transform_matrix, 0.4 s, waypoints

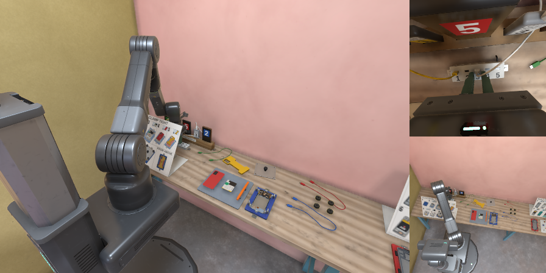R 569 213 38, 12 0 -99, 0 -100 0, 16. Base. Camera -228 -478 711, 72 45 -52, 54 -84 2
matrix: 0.993 0.004 0.120 0.569 0.004 -1.000 0.000 0.213 0.120 0.000 -0.993 0.038; gripper: 0.016
base: 0.000 0.000 0.000

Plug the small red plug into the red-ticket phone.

matrix: 1.000 0.004 0.019 0.570 0.004 -1.000 -0.009 0.214 0.019 0.009 -1.000 0.129
